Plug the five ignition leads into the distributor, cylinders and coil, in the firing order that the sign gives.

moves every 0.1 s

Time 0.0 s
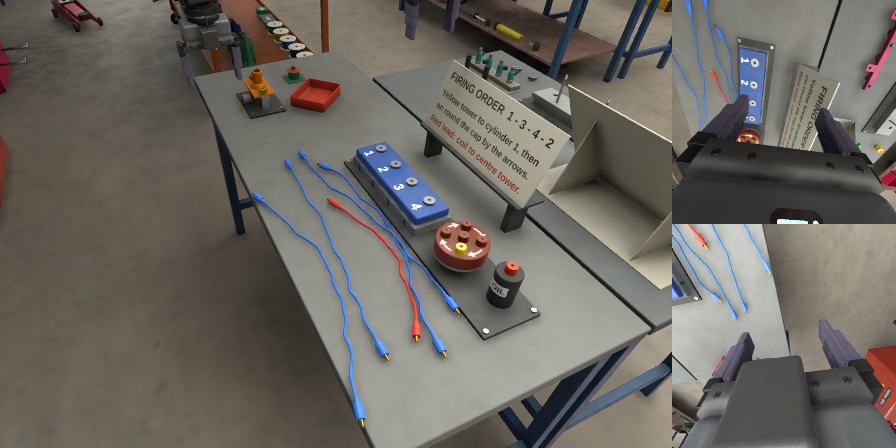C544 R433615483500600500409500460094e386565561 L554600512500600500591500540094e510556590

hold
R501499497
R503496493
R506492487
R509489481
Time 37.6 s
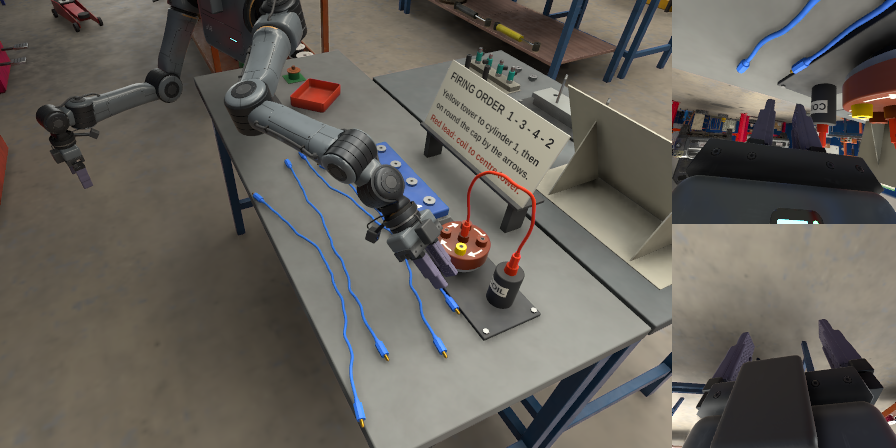C544 R295724538500600500433500574094e355676606 L552667383558568455568491573027e455620464

L507508494517519487500
L504505496512513491500
L503504498508508494500
L502502499504504497500
hold
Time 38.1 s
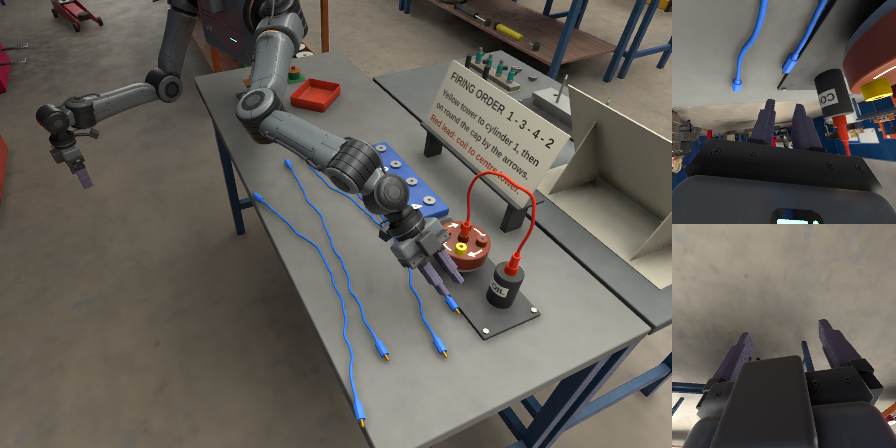C544 R295724538500600500433500574094e355676606 L554670382559568456577470556027e461626465

hold
hold
L501506501500500500497
L503513502
L505521504500499500500
L507525506
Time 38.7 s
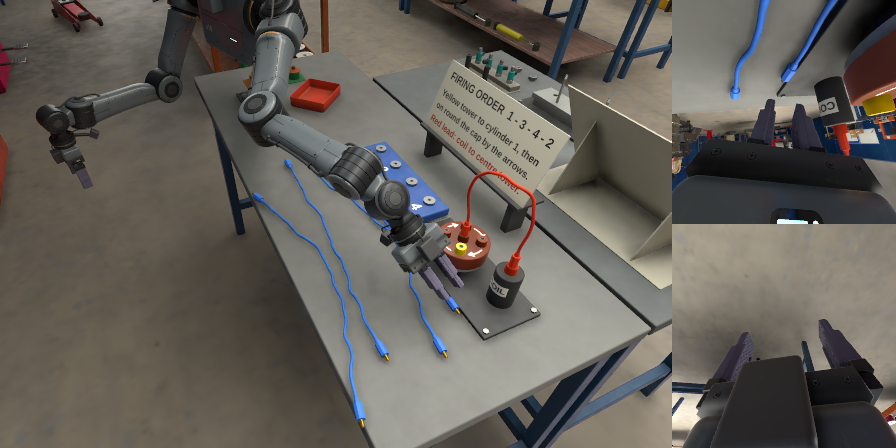C544 R295724538500600500433500574094e355676606 L556675382559568456577470557027e462628466

L506523506499499500500
L504519504499499501500
L501513501499500502500e502501500
L499508500497500503500
L495504498495501506500
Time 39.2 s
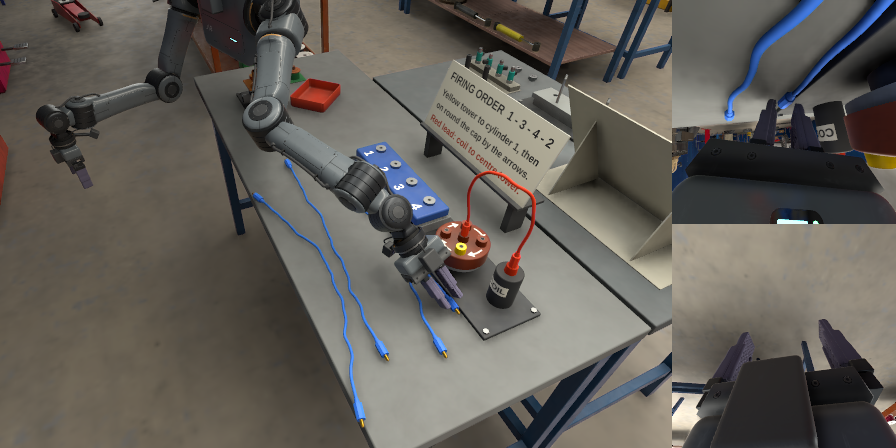C544 R295724538500600500433500574094e355677606 L557684384557568454577474558024e463632467

L490501497494503509500
L488500496493504510500
L488500497493504510500
L492501499494503509500
L497503501496502507500
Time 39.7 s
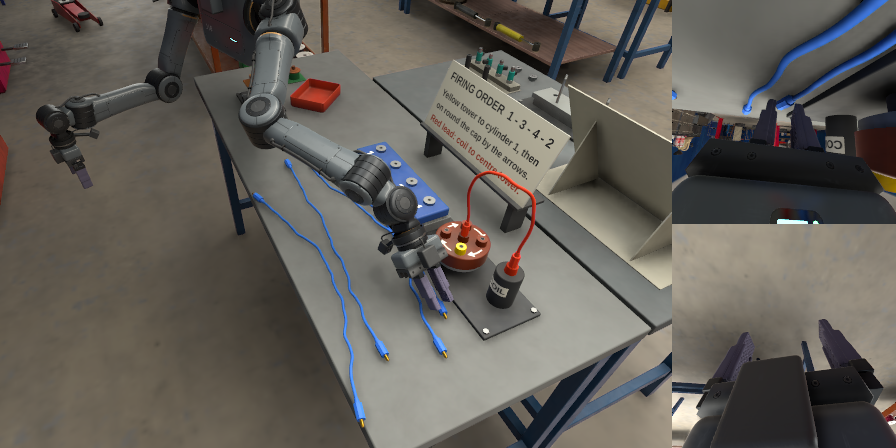C544 R295724538500600500433500574094e355677606 L552685383542571443583496555024e461629466

L501504502498501504500
L502503502499500502500
hold
hold
L500500500500500500477
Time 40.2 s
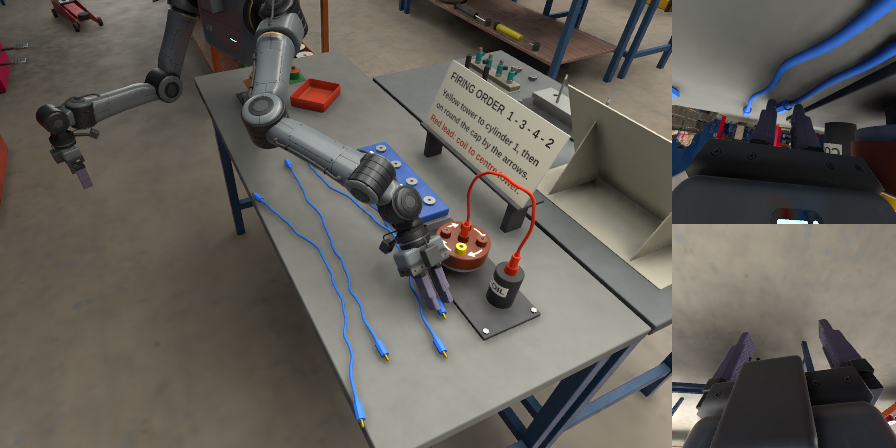C544 R295724538500600500433500574094e355677606 L552686383538571441584500555024e462629466

hold
hold
hold
hold
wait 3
L500500500500500500510
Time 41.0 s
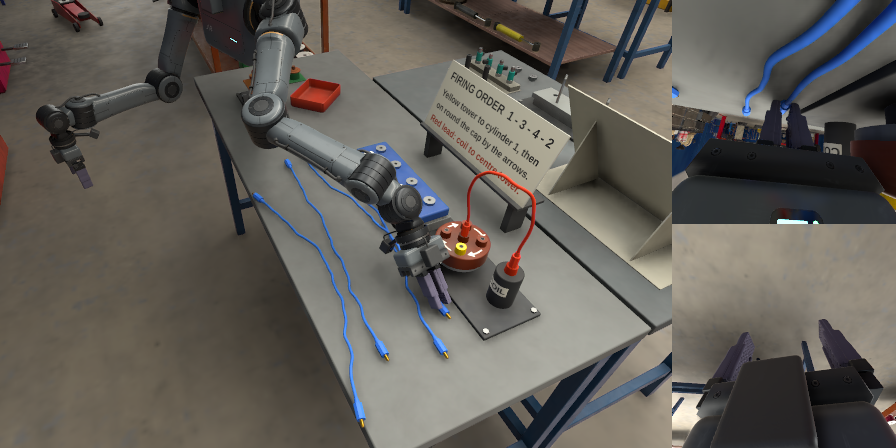C544 R295724538500600500433500574094e355677606 L552686383538571441584500555013e462629466

L500500500500500500509
hold
hold
hold
hold
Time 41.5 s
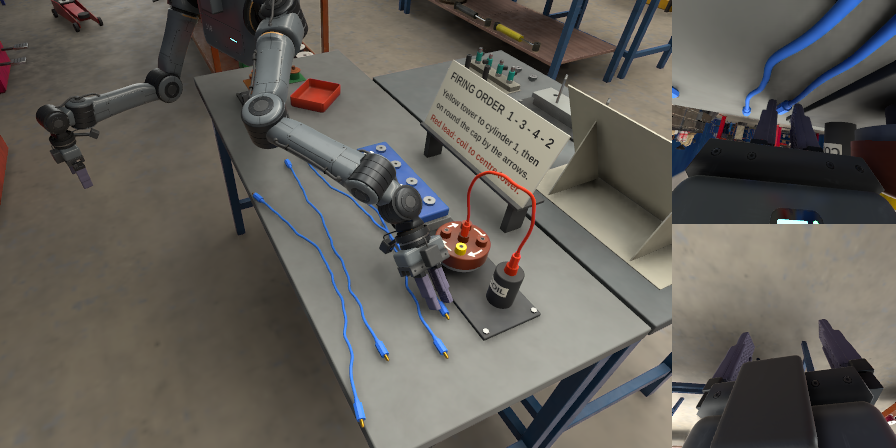C544 R295724538500600500433500574094e355677606 L552686383538571441584500555022e462629466

hold
L501501498
L502501497
L502501498
hold
L500501499
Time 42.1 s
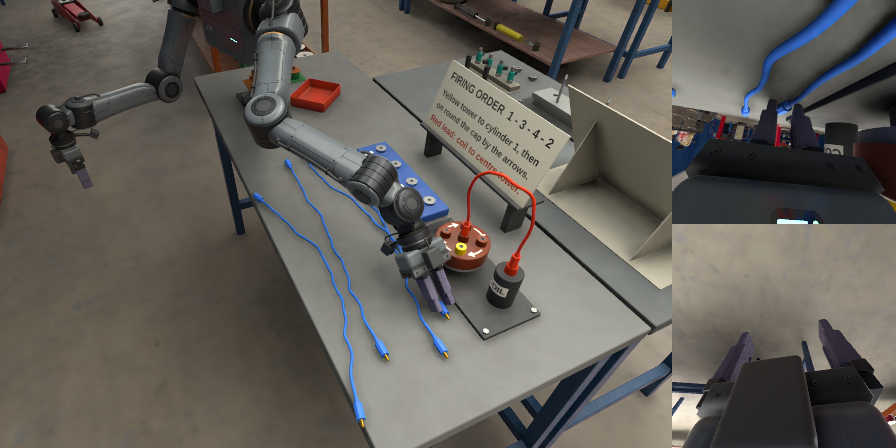C544 R295724538500600500433500574094e355677606 L553687383538571441584500555022e463629466

L500500499500500500478
hold
hold
hold
hold
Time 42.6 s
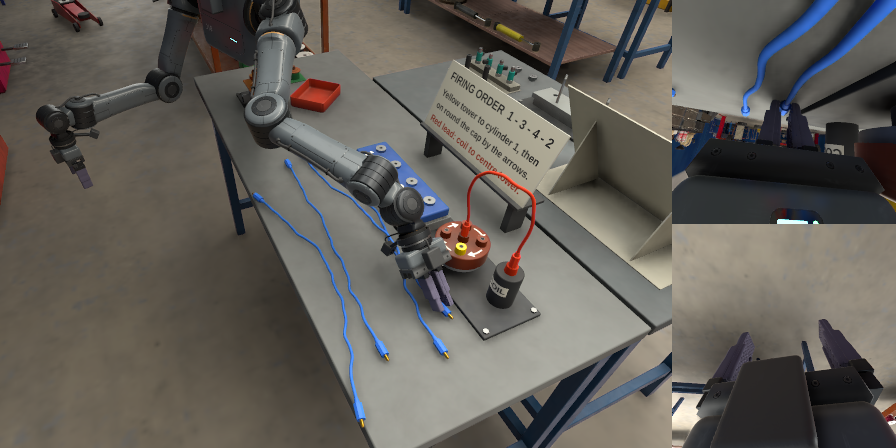C544 R295724538500600500433500574094e355677606 L553686382539571441584500555014e464629466

hold
hold
hold
L499496500
L499490500
L500482500
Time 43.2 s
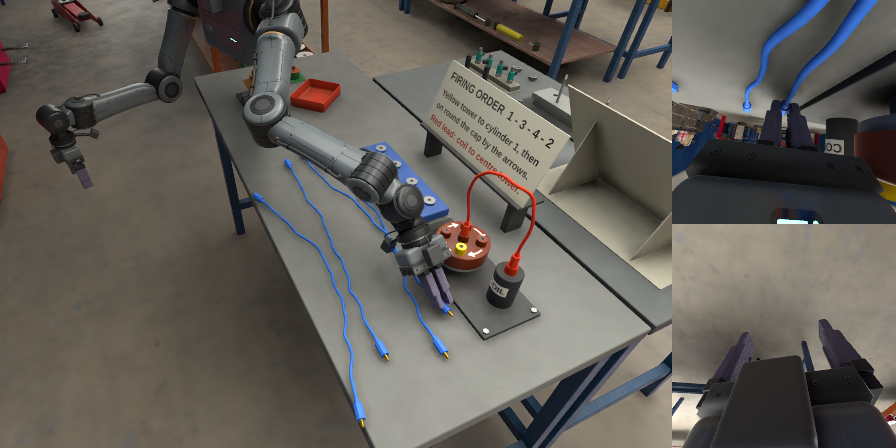C544 R295724538500600500433500574094e355677606 L553683382538571441584500555013e463629466

L500476501499498502500e498485496
L498474503497494506500
L495474504495490511500
L491478507492485517500
L490482509490481521500
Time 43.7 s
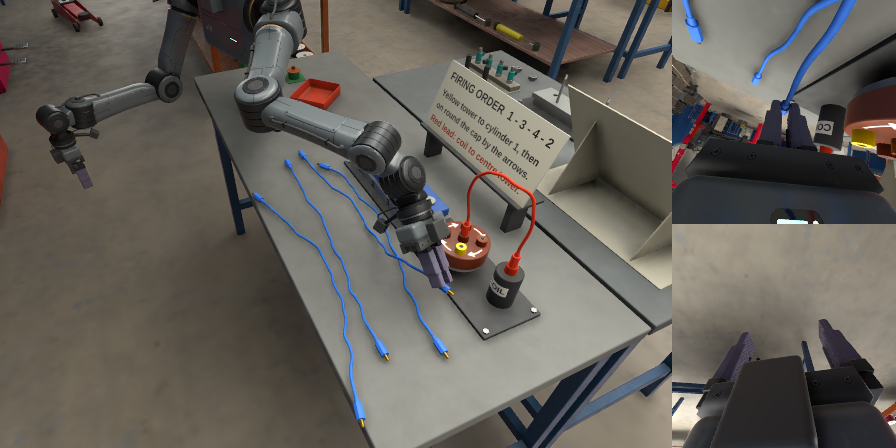C544 R295724538500600500433500574094e355676606 L550670385535573441569523568013e461618463

L489486510489479524500
L488487511488477525500
L488487511488477526500e496466499
L487487511488477526500e497464500
L489487511488477526500
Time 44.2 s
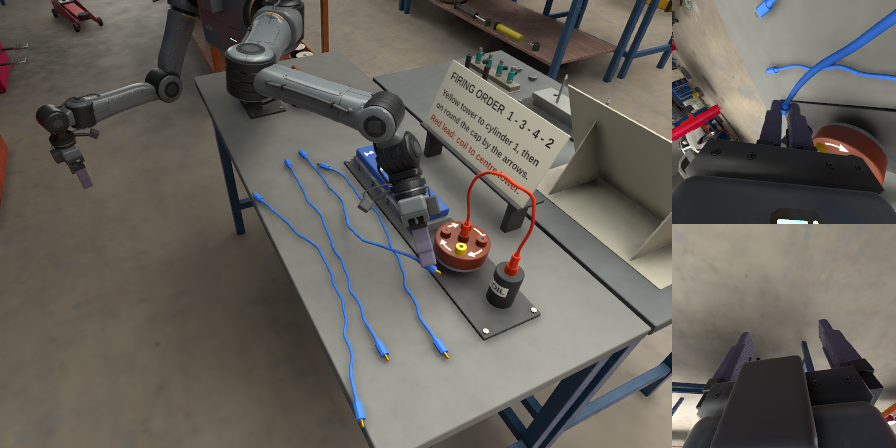C544 R295724538500600500433500574094e355676606 L543662391525573437514562577013e458600463

L491487512489477526500
L496488515490476526500
L502490517491476526500
L509492521492477527500
L514493524493478528500
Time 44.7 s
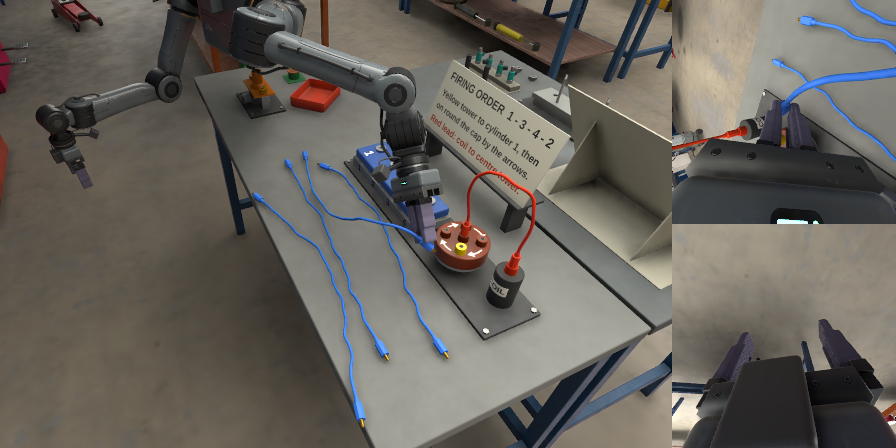C544 R295724538500600500433500574094e355676606 L544657401517573434447564556013e462584465

L516493525494477528500
L517494526494477528500
L516494526494477528500
L517494525494478527500
L521495526495480525500
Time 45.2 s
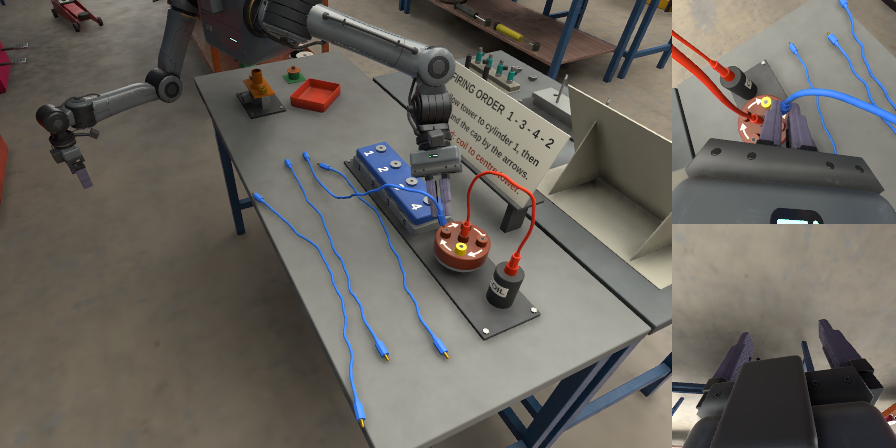C544 R295724538500600500433500574094e355676606 L553653415508572431405527517013e480573469

L524497526496482522500e537491512
L527498522497486517500e538490516
L529500517498490513500e537496515
L529501507498493508500e531505510
L527501497499496504500
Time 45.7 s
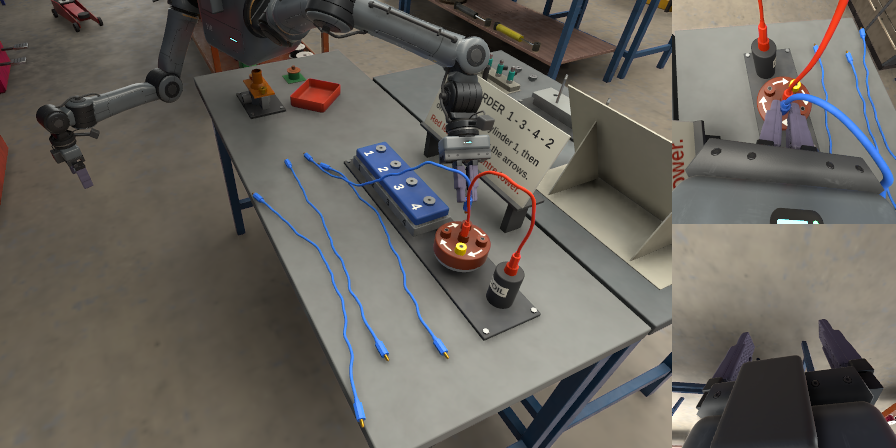C544 R295724538500600500433500574094e355676606 L569653424504570429400501495013e500571476

L522500489500498502500
L518499485500499501500
L513499487
L508500492
L503500496
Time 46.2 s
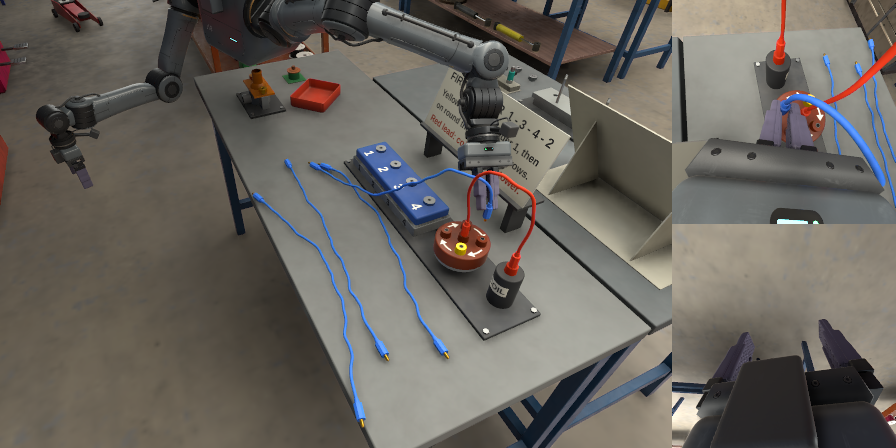C544 R295724538500600500433500574094e355676606 L576653418504570429400499494013e507576478

hold
hold
hold
hold
hold
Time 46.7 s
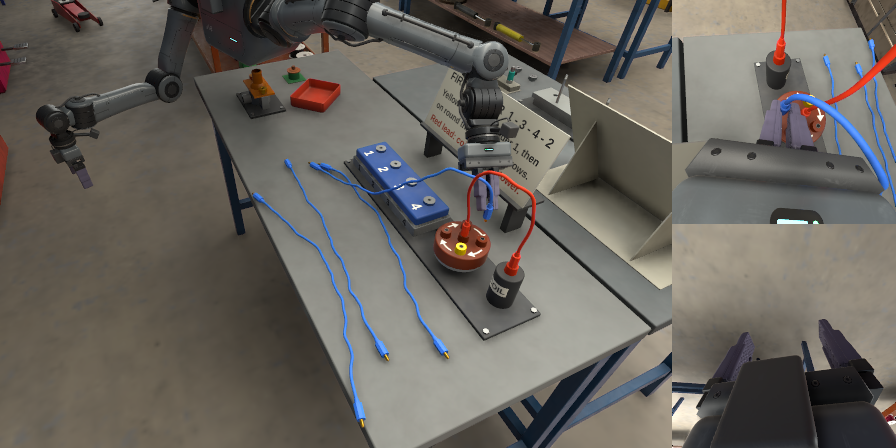C544 R295724538500600500433500574094e355676606 L576653418504570429400499494013e507576478

L499502497
L499504493500499501500
L498507490
L497510489
L498511491
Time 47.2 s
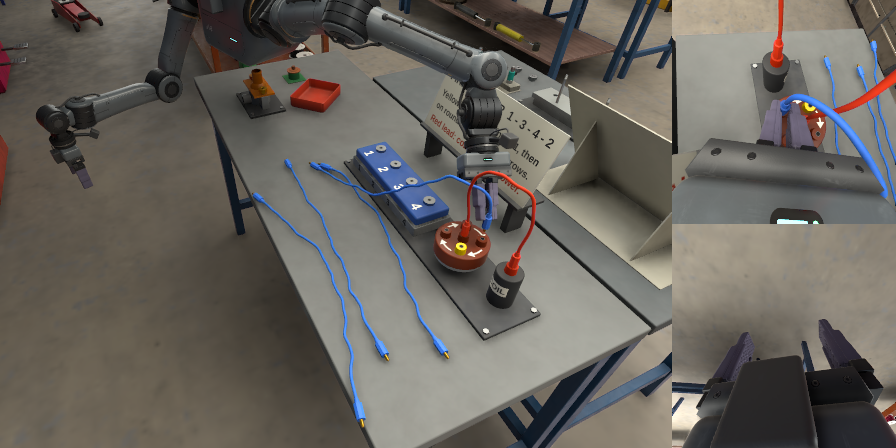C544 R295724538500600500433500574094e355676606 L575657413504570429400498493013e507577477

L498511493
L499509497
L500507500
L500506500
L500504501
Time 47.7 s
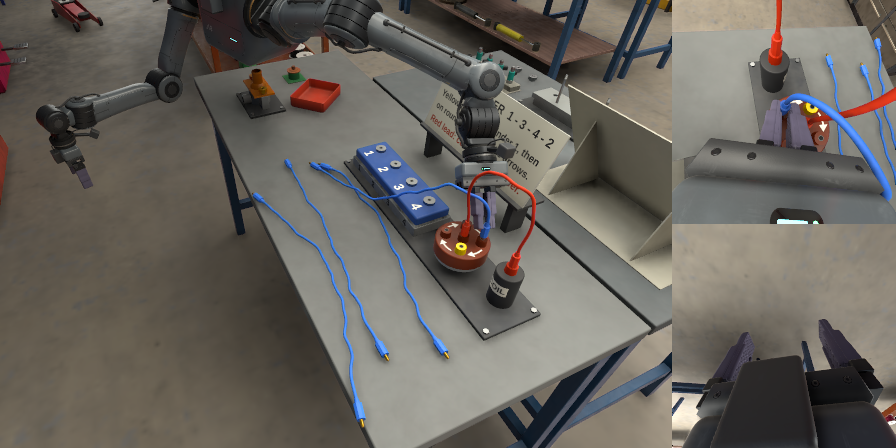C544 R295724538500600500433500574094e355676606 L575660412504570429400499493013e508579477

hold
L500503501
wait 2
L500505502502500501500
L500507502
L499509503502499501500
